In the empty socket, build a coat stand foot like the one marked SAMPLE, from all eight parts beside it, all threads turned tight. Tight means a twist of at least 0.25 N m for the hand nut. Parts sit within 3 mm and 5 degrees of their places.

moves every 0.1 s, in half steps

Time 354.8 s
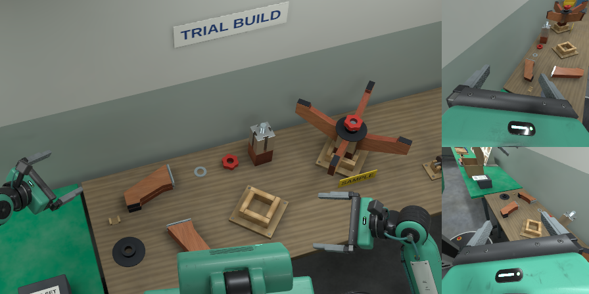C554 R559826433410536524513469594110e640877366 L409820458553544572568529432110e348797331

R500498498 L500498498
R502494498 L500492498
R502482498e500482500 L500480498e500484502
R502464498e498466500 L502464498e500466502
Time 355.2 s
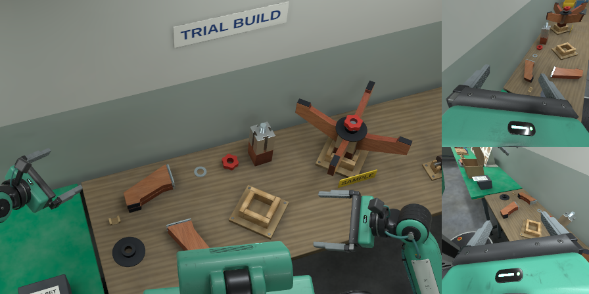C554 R559824433410536524513469594110e640875367 L409817458553544572568529432110e348796331

R500450498e502454502 L502452498e500456502
R500444498e507450509 L503444496e500458502
R500450498e505452507 L500448498e500460502
R502456498e500458502 L500454498e500460502
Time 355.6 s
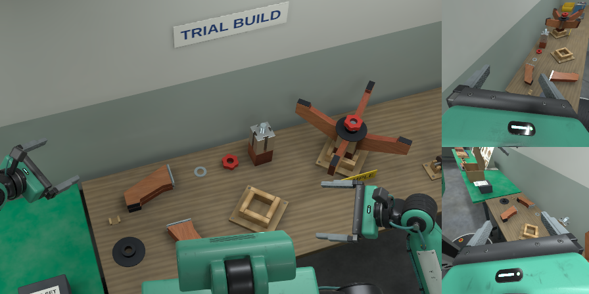C554 R559813433410536524513469594110e641865368 L409807458553544572568529432110e348786331

R503458496e498460498 L500458498e500460502
R501462496e497462495 L502462498e500458502
R500474498e491470489 L502474498e500462502
Re493486491 Le500482500
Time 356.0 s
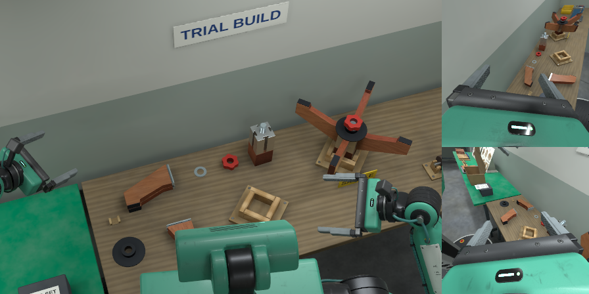C554 R559806433410536524513469594110e640857367 L409800458553544572568529432110e348777331

hold
hold
L500496498
hold
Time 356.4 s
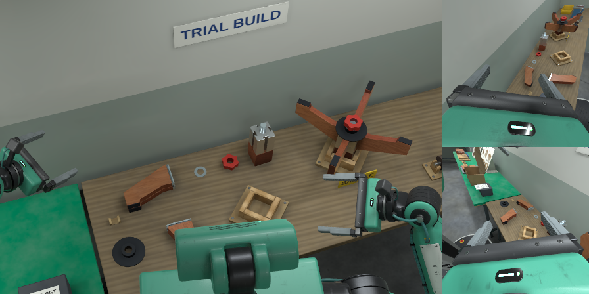C554 R559806433410536524513469594110e640857366 L409800458553544572568529432110e348777331

B499498502
B497489508
B494475517
B491461527
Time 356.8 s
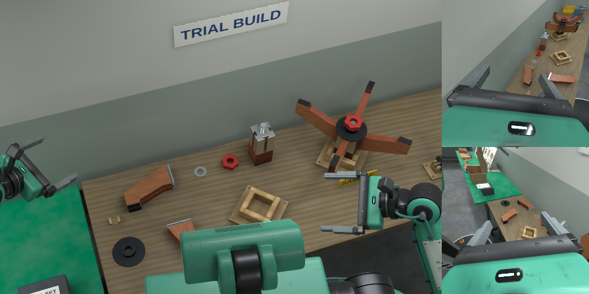C554 R561806433409536521510469595110e644857369 L410801454551544574570528435110e353777326

B489451535
B487444540
B487442541
B488445539
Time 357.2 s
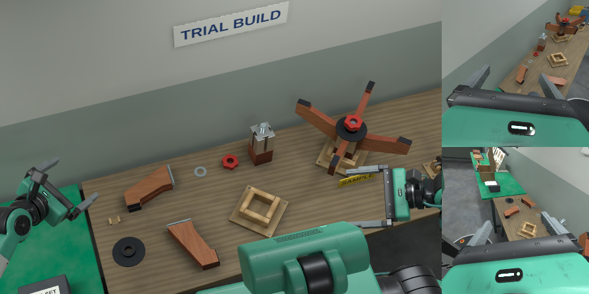C554 R576806437407536511499469595110e662857381 L423800439542544580577529444110e378777307

B489451535
B491461528
R497498497 B494474519
hold
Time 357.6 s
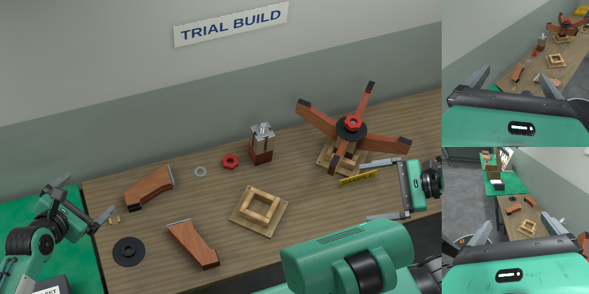C554 R584806440407535504492469595110e675856393 L431800432536544582581529449110e398777294

hold
hold
hold
hold
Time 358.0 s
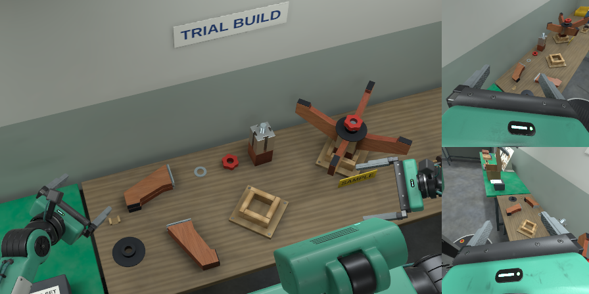C554 R582806440407536504492469595110e675857393 L429800431536544582581529449110e399777294

hold
hold
hold
hold
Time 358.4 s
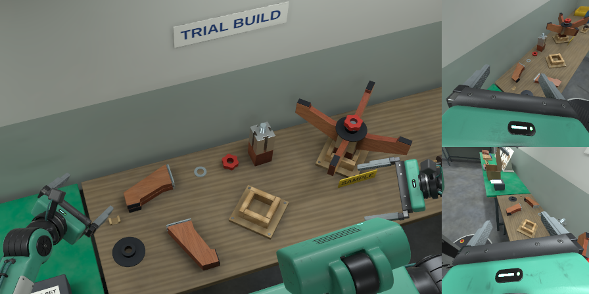C554 R582806440407536504492469595110e676857393 L430800431536544582581529449110e399777294

hold
hold
L501498498501500503500
L499500502502500505500
L496500505505500508500
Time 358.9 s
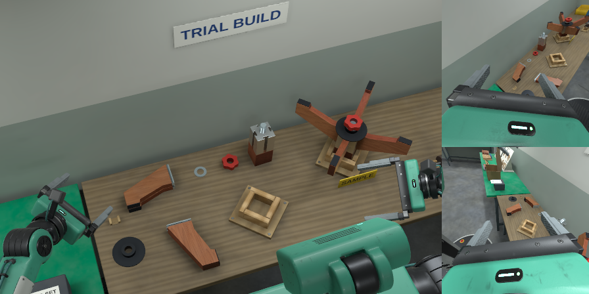C554 R582806440407536504492469595110e676857393 L430800432535544583581531449110e399777294

L492502510510502514500
L489502513512502519500
L487502517515502527500
L487502518518504532500
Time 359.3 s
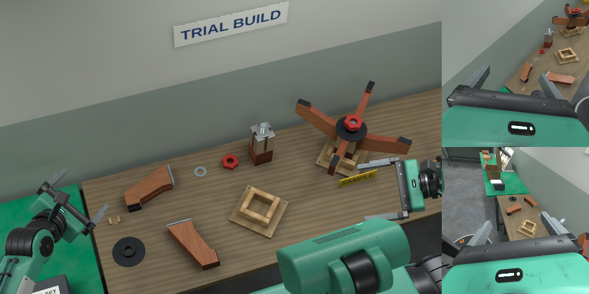C554 R582806440407536504492469595110e675857393 L427801435530541586575546452110e398778295

L487500523521506536500
L488500525524506539500
L490498526526506544500
L492494527528508549500
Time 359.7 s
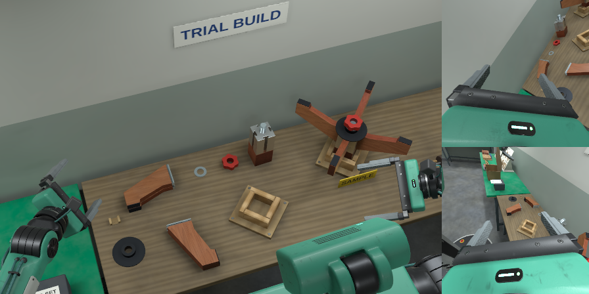C554 R582806440407536504492469595110e675857393 L424802441523534591555573459110e397782298

L498492527531510553500
L505490527534512558500
L513488527535514560500
L522488526536516563500
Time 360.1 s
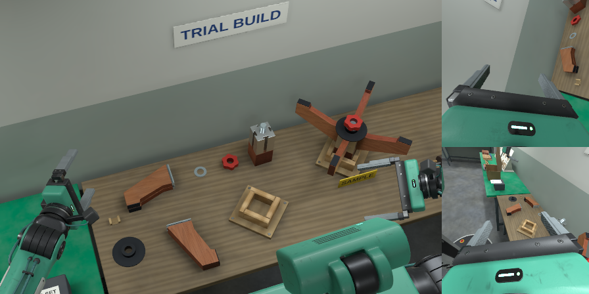C554 R582806440407536504492469595110e676857393 L425800447520520596516596477110e395787303

L532488523539520566500e492524527
L540488517541522567500e496520528
L551488513542522569500e496522528
L564498507542524569500e496526528
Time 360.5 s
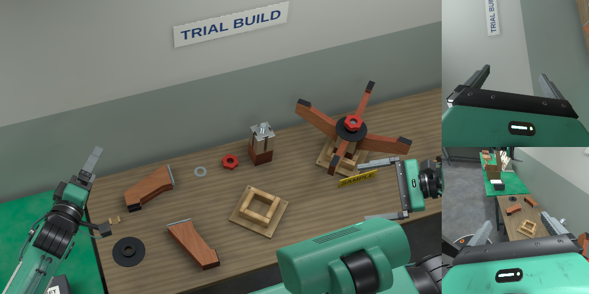C554 R582806440407536504492469595110e675856393 L433798451530503595466594508110e394792308

L572504502542528569500e497528531
L579512496542528569500e497524531
L583522489544530570500e498526529
L586528483545532568500e499526532
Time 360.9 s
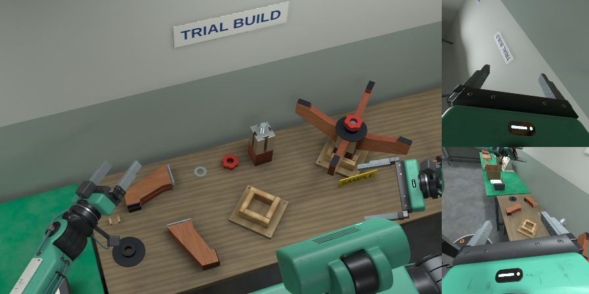C554 R582806440407536504492469595110e675857393 L449800451550494586431556544110e394798315

L586538477543534568500e500522534
L583544472542534565500e501520532
L580554468540536564500e501522530
L574562468539536562500e501524530
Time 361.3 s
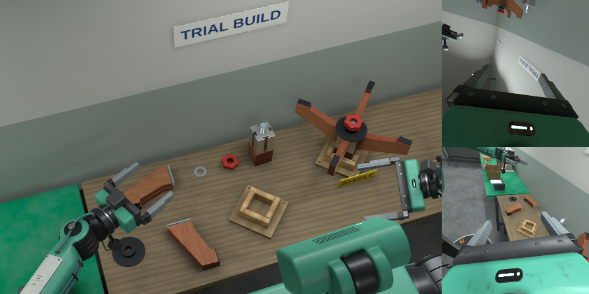C554 R582806440407536504492469595110e675857393 L467810446572499569431502572110e394803321

L564566467536536558500e501518530
L556568466535536554500e502518529
L548568465532536551500e503516527
L541570466529534547500e503518525
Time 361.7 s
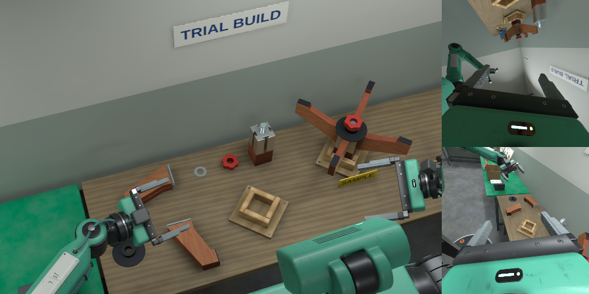C554 R582806440407536504492469595110e676857393 L479825439585516550460458581110e394807327

L533568470528532545500e503516525
L525564473525528542500e504514523
L517558477521526536500
L512554479518524532500
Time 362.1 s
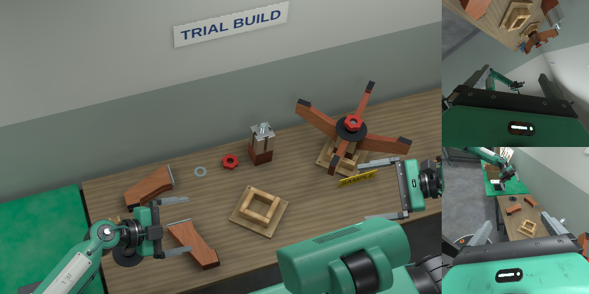C554 R582806440407536504492469595110e676857393 L485839434587534536494435576110e395810331

L509546482515522527500
L506538485512518524500
L502530488510514519500
L502520490508512514500
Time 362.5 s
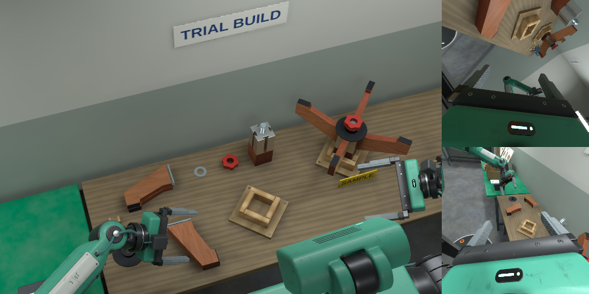C554 R582806440407536504492469595110e676857393 L486848431584546528516429568110e396811334

L502514494505508508500
L501506496502504505500
hold
hold
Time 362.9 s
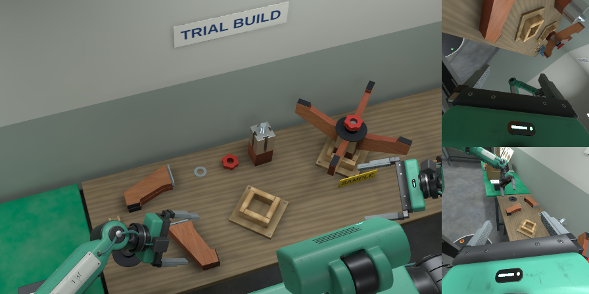C554 R582806440407536504492469595110e676857393 L486850430583549525522428566110e396811335

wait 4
L501496496
hold
L501498498
hold
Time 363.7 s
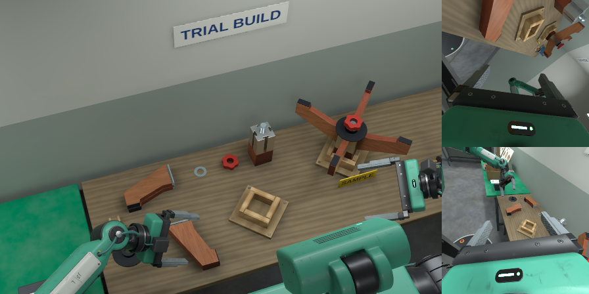C554 R582806440407536504492469595110e676857393 L486850430583549526522428566110e396811335

R500500500500500500478 L501500498501500503470
R488508515 L504510501501498513500
R475520533 L504524506501498530500
R462534556500502500500 L507540509502500550500e502492546
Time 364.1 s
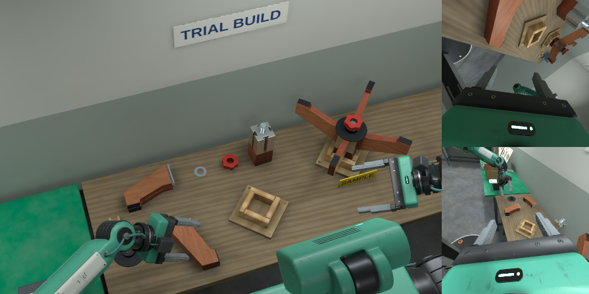C554 R578809445407536504492469595088e675857395 L487853431575561527532432565080e395810337

R448546574498504499500 L508552514505500566500
R440552584496506499500 L506558517506498575500
R439554588497510497500e457514552 L504556519506496579500
R440554591495516496500e447518550 L502554518506496579500
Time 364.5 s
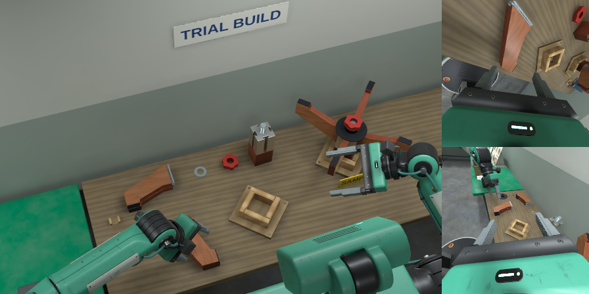C554 R565821463408538507496472596088e668858405 L488866435533590530563456564080e399810355

R437554592491520495500e445516550 L502550518506498579500
R439556594488528493500e441514548 L503546516507498578500
R439558594485536490500e435516546 L503538516507498571500
R440560595480548486500e427516547 L500528511504498557500
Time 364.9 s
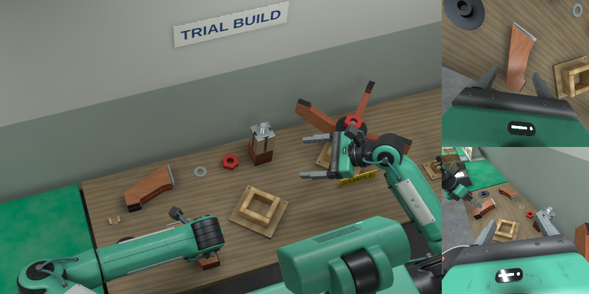C554 R552833484413545522516482597088e656861415 L489875439483592535576490564080e411814380

R442558596475556482500e413516548 L500518506502498539500
R446556593471564480500e398514549 L500510500500500522500
R450554588469568480500e387512549
R455552579469570480500e381504549
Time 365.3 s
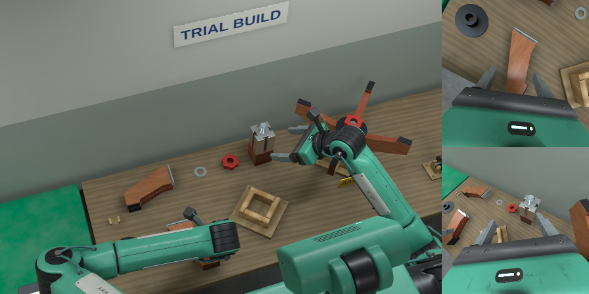C554 R541846503437563545556497583088e636864426 L489877439471589535577500564080e418816389

R459550574467572479500e378492550
R464544566469568480500e404468562
R468538556471562480500e436444574
R480528542478550485500e457442567
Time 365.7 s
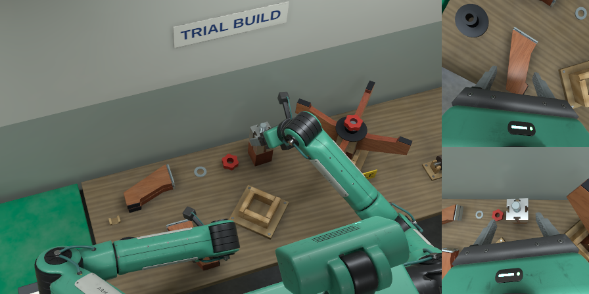C554 R533855517471581551587501548088e617858438 L488877439471589535577500564080e418816389

R487518527485534490500e472456547
R494508511491518495500e484476526
hold
R501498498
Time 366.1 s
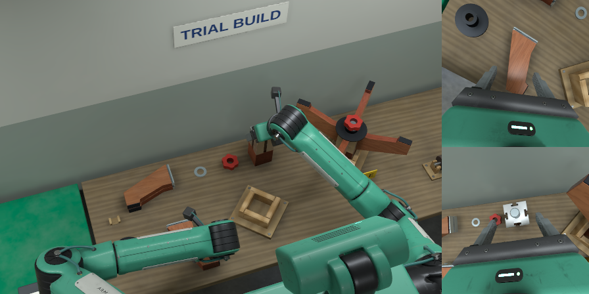C554 R532857520479584550593500538088e613852445 L489877439471589535577500564080e418816389

hold
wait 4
R501496496
hold
hold
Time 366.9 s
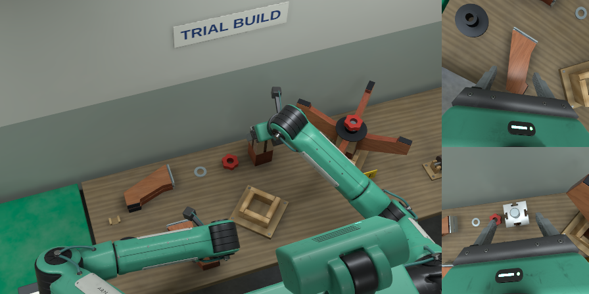C554 R532857520479584550592500538088e613852445 L489877439471589535577500564080e418816389

hold
R499514508500500500494e508490507 L507512498502500501492
R495530518e514482514 L512526502503500499500
R493540523e515480516 L505536508
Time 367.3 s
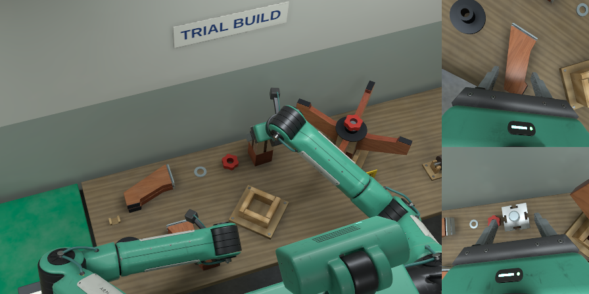C554 R531861522479584550593500538082e615850446 L490881440471589536577499564072e419818389

R493542523502500501500e513480518 L496534511500500500490
R494536521e511478517 L493520506
R494528515e509478516
R497514507e504484512
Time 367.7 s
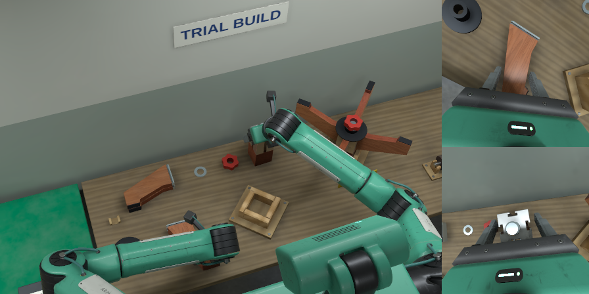C554 R530869527480584550593500538082e618846449 L489885441471589536577499564062e420819389

R499504502e498494506
hold
R501498498500500500490
hold
hold
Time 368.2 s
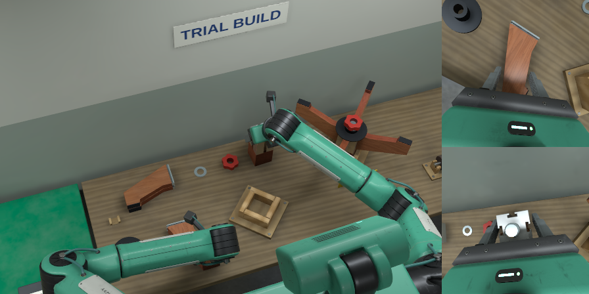C554 R530869527479584550593500538072e618845450 L489885441471589536577499564062e420819389

hold
R501496498500500500460 L501498498500500500460
R501498498500500500460 L501498498500500500460
R501498498500500500460 L501498498500500500460
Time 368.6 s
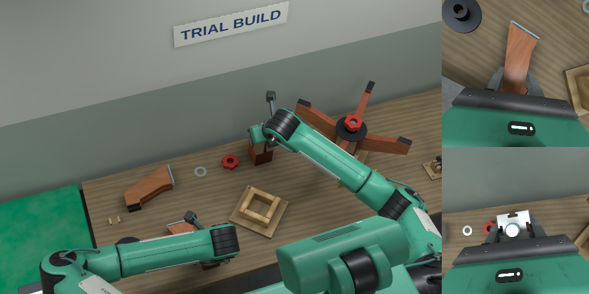C554 R530869527479584550593500538056e618845450 L489885441471589536577499564050e420819389

R501498498500500500490 L501500498500500500490
R501498498500500500490 L501500498502500501490
R501498498500500500490 L501500498500500500490
hold
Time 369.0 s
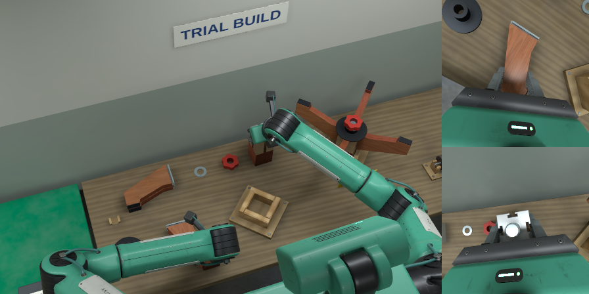C554 R530869527480584550593500538056e618845450 L489885441471589536577500564049e420820389

hold
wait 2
R501474496500498500500
R501450492
R503432475502492501500
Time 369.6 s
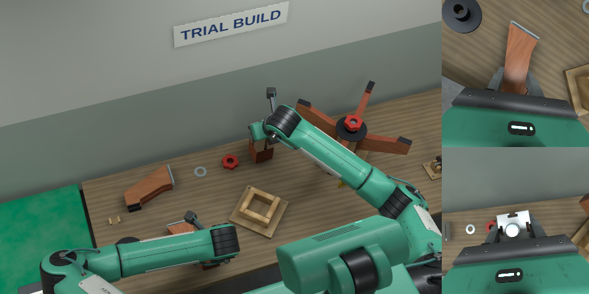C554 R530863526479584550592500539056e618844451 L489885441471589536577500564049e420820389

R507430453500484500500
R511442425500472500500
R515454403500462500500
R522466386500454500500
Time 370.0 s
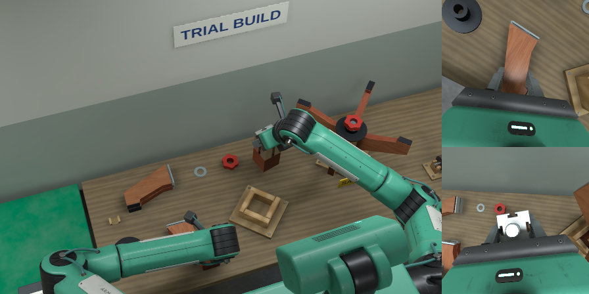C554 R532853509469584544581499559056e627843450 L489885441471589536577500564049e420820389

R523466383499448502500
R525474379500446500500e567504476
R527478378500450500500
R525488383500458500500
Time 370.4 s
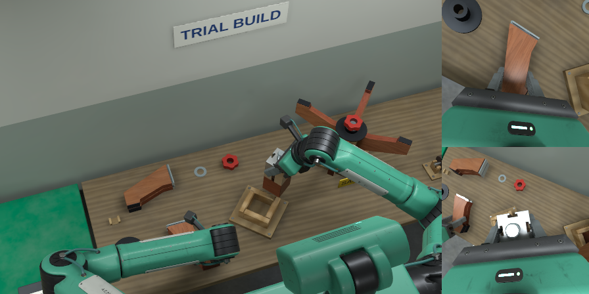C554 R538849484455584530555500584056e642843445 L489885441471589536577500564049e420820389

R521496395498468499500
R514504418498480499500
R509504443500490500500
R505502470
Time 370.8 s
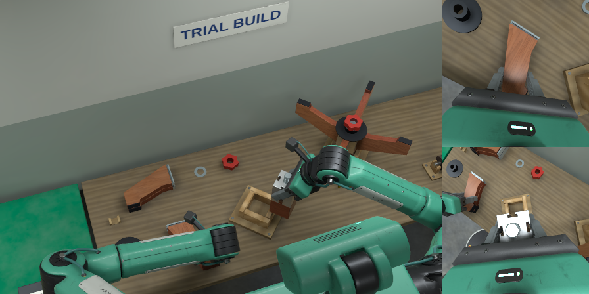C554 R541850469452584523543500590056e650844441 L489885441471589536577500564049e420820389

hold
hold
hold
hold
R480498507
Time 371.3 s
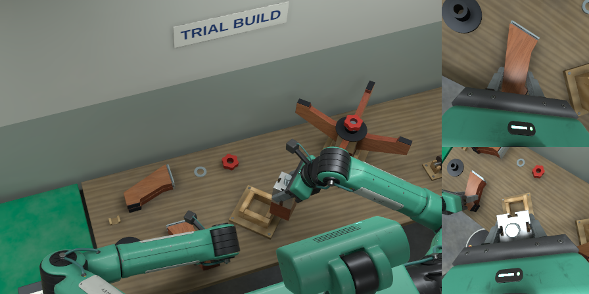C554 R541850469452584523543500590056e650844441 L489885441471589536577500564049e420820389

R459502519500498500500
R445504526
R445504526
R454506521
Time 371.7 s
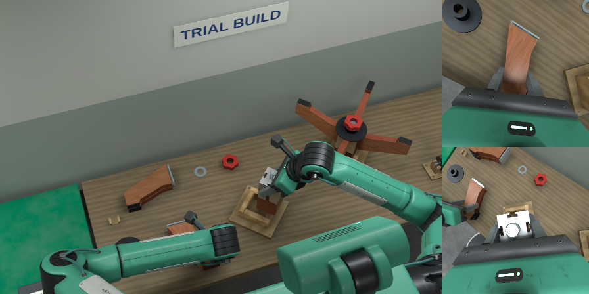C554 R530852474452585523542500591056e640845444 L489885441471589536577500564049e420820389

R467508513
R485512507
R496514500
R501514498
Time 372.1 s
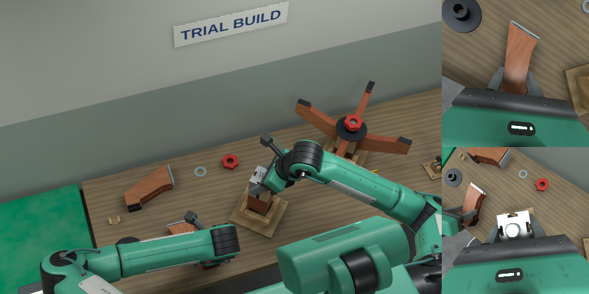C554 R526856476452584523543500590056e636847445 L489885441471589536577500564049e420820389

R503512497
R503512497
R501514498
R499518497
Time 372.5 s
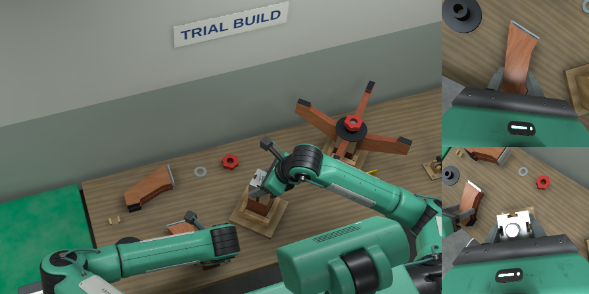C554 R526860476452585523543500591056e637848443 L489885441471589536577500564049e420820389

R499524497
R501528498
R501524498
R501512498
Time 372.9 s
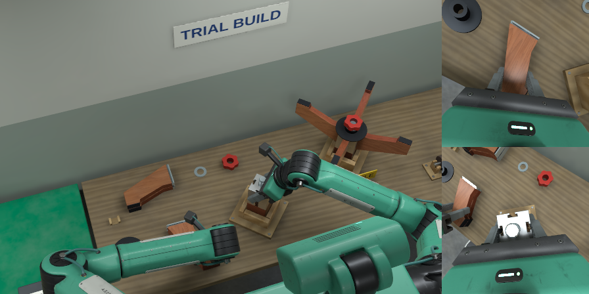C554 R526866477452585523543500590056e638850441 L489885441471589536577500564049e420820389

hold
hold
R499500497499500502528 L500476500501500498500
R501498496 L501452498501500496500
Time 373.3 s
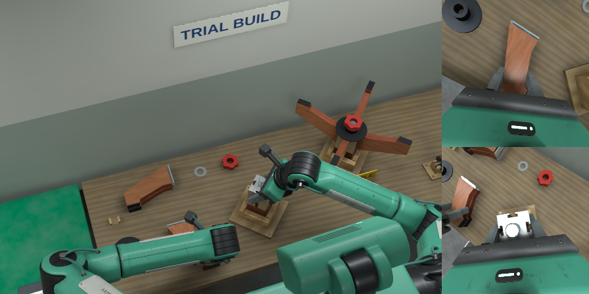C554 R526867477451584523543500590064e638850441 L489884441471589535577499564049e419819389

R512480492 L504430500504504489500
R525458486498500499500 L508416501504508478500
R531436482496504500500 L514400503506514462500
R529424479490510503500 L518390503507520447500e436448426
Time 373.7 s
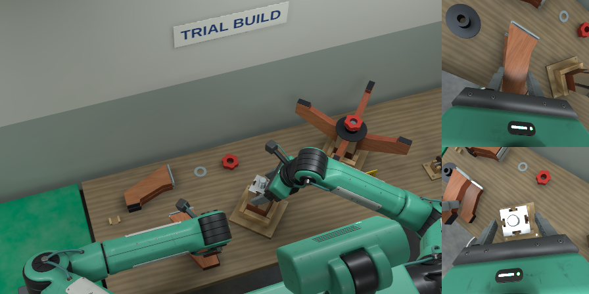C554 R530859474451584522544502590084e641848442 L491867442489591539579484559049e412812383

R512416479476524508500 L520380503511522438500
R493414478461540513466e452500518 L520378503511524436500
R473416475451550516500 L520384503510522440500
R457422467447552516500 L518392503511520444500
